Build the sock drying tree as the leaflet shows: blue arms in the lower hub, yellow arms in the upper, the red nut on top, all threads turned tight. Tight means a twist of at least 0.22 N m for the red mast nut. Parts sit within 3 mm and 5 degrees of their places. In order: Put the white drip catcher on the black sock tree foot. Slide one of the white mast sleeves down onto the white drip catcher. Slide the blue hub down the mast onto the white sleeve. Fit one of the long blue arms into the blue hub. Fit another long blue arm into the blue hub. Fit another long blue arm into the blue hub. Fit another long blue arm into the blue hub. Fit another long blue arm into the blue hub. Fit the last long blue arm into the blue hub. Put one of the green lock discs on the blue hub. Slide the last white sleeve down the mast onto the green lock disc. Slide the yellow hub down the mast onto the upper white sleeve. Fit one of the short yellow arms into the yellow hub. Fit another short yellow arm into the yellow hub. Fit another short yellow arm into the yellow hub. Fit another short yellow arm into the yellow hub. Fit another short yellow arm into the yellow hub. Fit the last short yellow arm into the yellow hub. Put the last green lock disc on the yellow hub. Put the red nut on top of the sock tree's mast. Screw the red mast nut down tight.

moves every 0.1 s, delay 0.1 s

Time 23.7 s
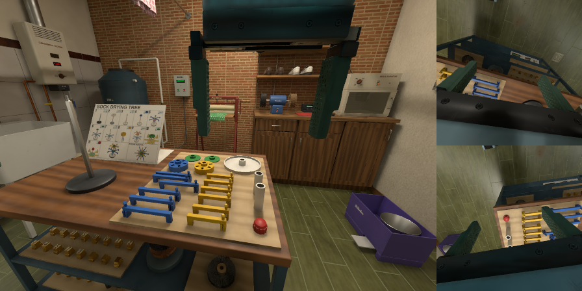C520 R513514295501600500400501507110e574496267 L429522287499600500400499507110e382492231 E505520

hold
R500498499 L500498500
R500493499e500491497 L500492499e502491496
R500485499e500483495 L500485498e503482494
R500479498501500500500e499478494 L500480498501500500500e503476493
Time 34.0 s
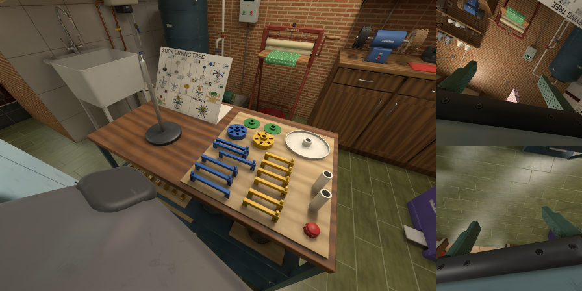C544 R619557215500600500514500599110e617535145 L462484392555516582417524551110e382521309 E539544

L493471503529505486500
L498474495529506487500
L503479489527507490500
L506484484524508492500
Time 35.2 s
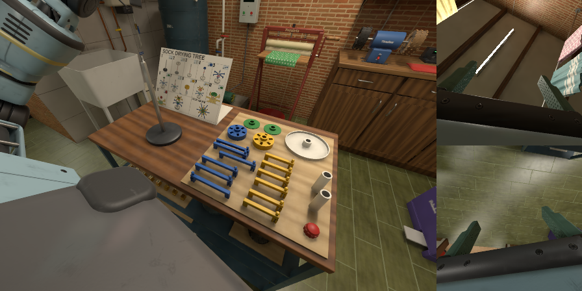C544 R619557215500600500514500599110e617535146 L464466383564439546437492577110e384548317 E539544

L506500490508504499500e508513507
L514501477515507499500e517527513
L524503461523511499500e528535519
L528506453526513500500e532532519
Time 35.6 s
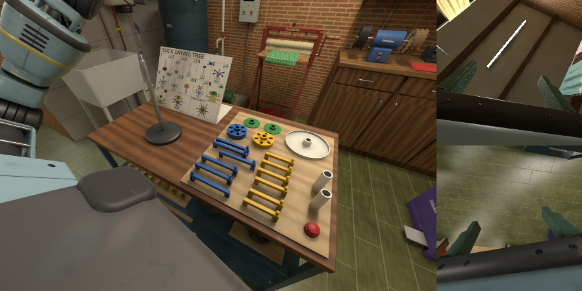C544 R619557215500600500514500599110e618535146 L469466375567431528444478580110e392558323 E539544

L529510453525513501500
L524510459521511502500
L517509469516508502500
L509506483509505501500
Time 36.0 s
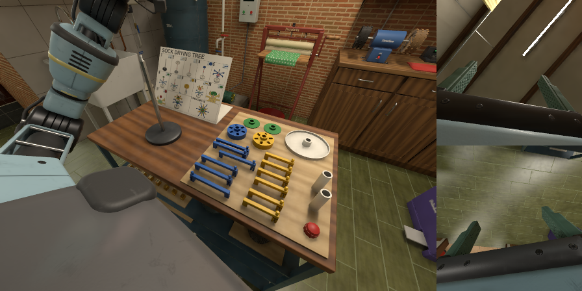C544 R619557215500600500514500599110e617535146 L480469358570429495457453577110e400564328 E539544

L503503494
hold
hold
hold
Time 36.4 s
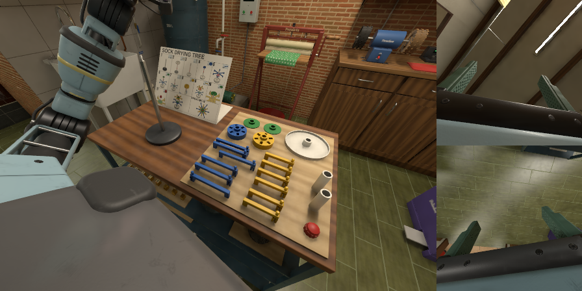C544 R619557215500600500514500599110e617535146 L482471354571430487461446575110e402566329 E539544

L501501501500499500500
L504503504501498501500
L509507508501497501500
L514512512502496502500
L519518515503494503500e511507504
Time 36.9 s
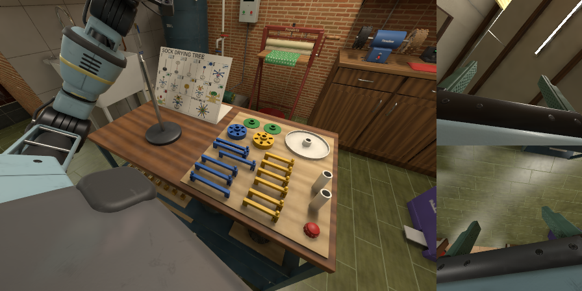C544 R619557215500600500514500599110e618535146 L485473356572431488459445573110e404566329 E539544

L524522518504493505500e514508505
L530527521505492506500e516509505
L536532522506491508500e518507506
L543538522507490509500e520507506
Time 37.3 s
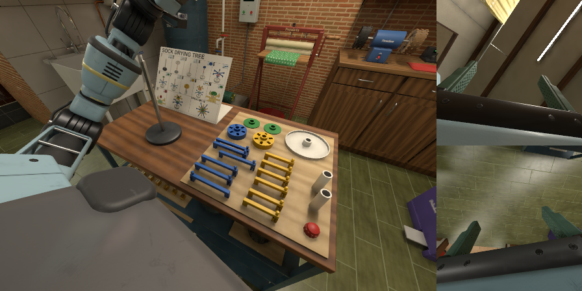C544 R619557215500600500514500599110e617535146 L494482363577437491456438565110e409569331 E539544

L548543521509490511500e522507506
L553548519510490513500e526507507
L558554516512491515500e528507506
L562558512514491517500e530505506
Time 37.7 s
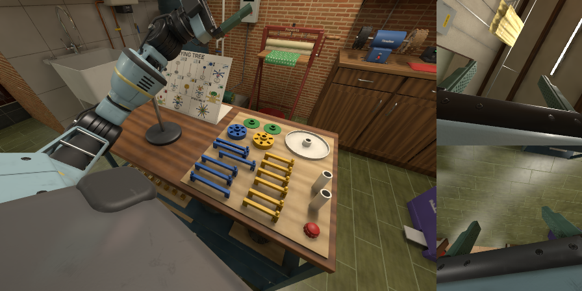C544 R619557215500600500514500599110e617535146 L517503373588453496460422548110e422573335 E539544

L564562507517492518500e531503505
L566566502519493520500e533502505
L564568498521495521500e534501504
L562570495523496522500e535499503
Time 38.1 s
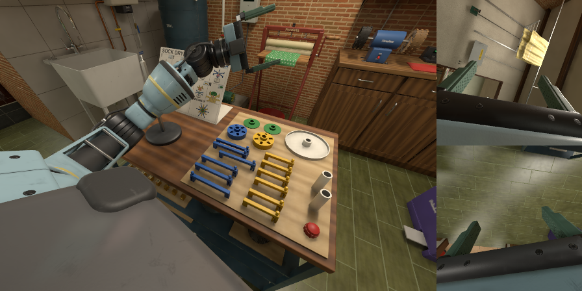C544 R619557215500600500514500599110e617535146 L541527376597476497478406525110e433574337 E539544

L558569492525497523500e535497501
L553568490526499523500
L548567489528501523500
L541563489529502522500
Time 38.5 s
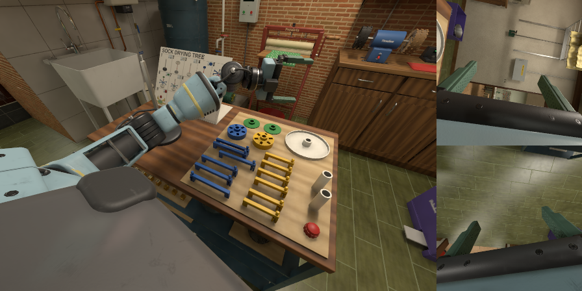C544 R619557215500600500514500599110e617535146 L569560373599515498514402484110e453573337 E539544

L535558491530503522500e533494496
L529552493530503521500e532494495
L524546495529504520500e530493494
L520538498529505518500
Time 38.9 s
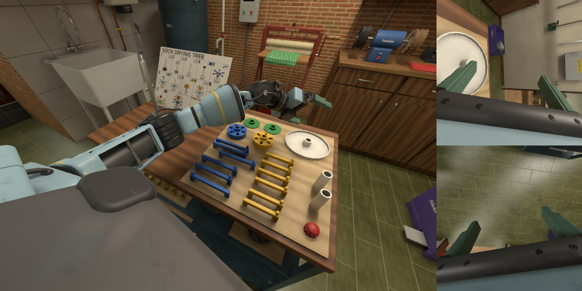C544 R619557215500600500514500599110e617535146 L583582370591542505538423448110e463571336 E539544

L516533500527505517500
L512526502525504516500
L509519504523504514500
L507514505520504512500
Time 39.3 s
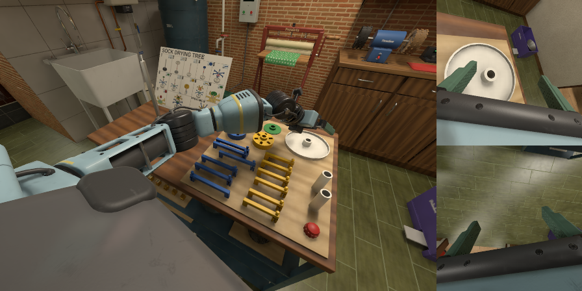C544 R619557215500600500514500599110e617535146 L590597370578559520548462421110e474568333 E539544

L506510505517504510500
L505507503515503508500
L503504503511502506500
L502502502507501504500
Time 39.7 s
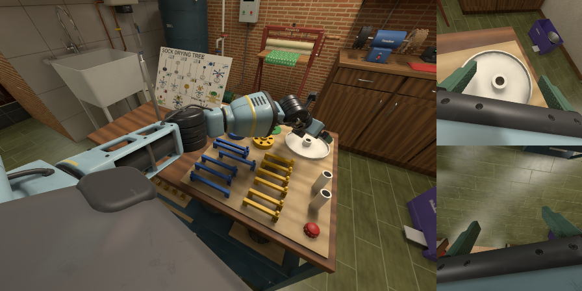C544 R619557215500600500514500599110e617535146 L592602372570564532547492412110e480565331 E539544

hold
L501500500501500500500
hold
hold
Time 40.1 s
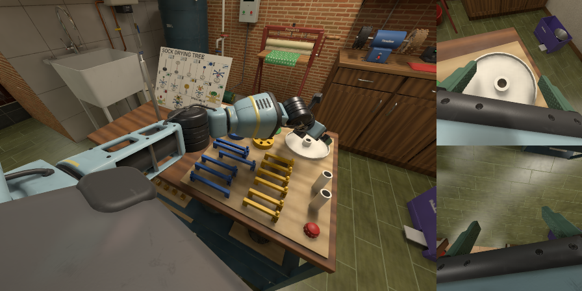C544 R619557215500600500514500599110e617535146 L593602372568564535546500411110e482564331 E539544

hold
L498513502500501500460
L497525503500501500460
L497530504500500501460
L498524503500500500465
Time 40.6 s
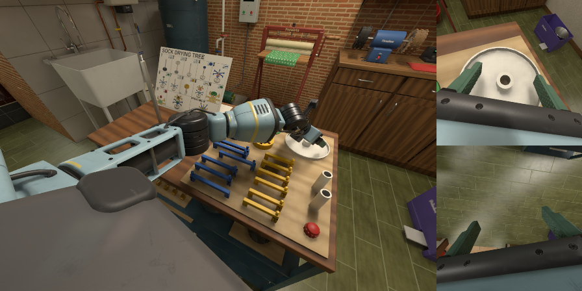C544 R619557215500600500514500599110e617535146 L592609373568564535545500411086e482567330 E539544

L498515501
L499505501
hold
L500500500500500500460
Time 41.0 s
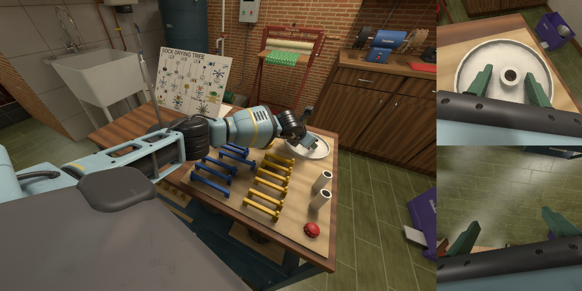C544 R619557215500600500514500599110e617535146 L592614374568564535545500411058e482570329 E539544

L500500500500500500460
L500500500500500500460
L500500500500500500469
hold
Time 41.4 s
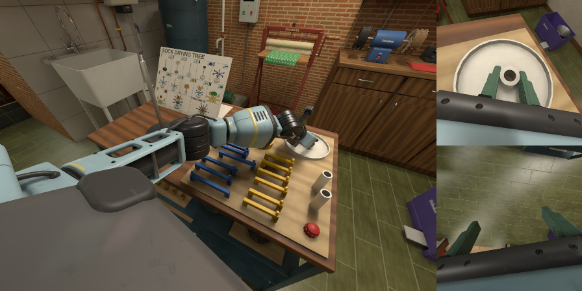C544 R619557215500600500514500599110e617535146 L592614374568564535545500411031e482570329 E539544

hold
L500488500
L499474500
L494460501500497500500
L487455502499495501500
L474457505499495501500
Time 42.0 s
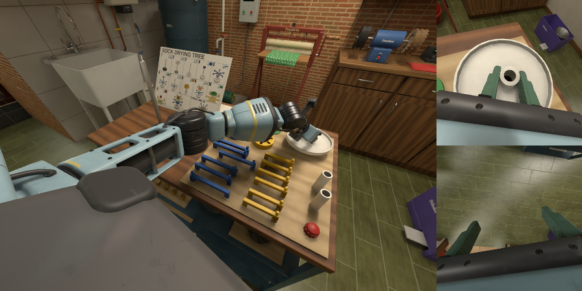C544 R619557215500600500514500599110e617535146 L591605374568564536547500412031e480566331 E539544

L463463505499495501500
L457470506500494501500
L455472507500494501500
L453473507499495500500
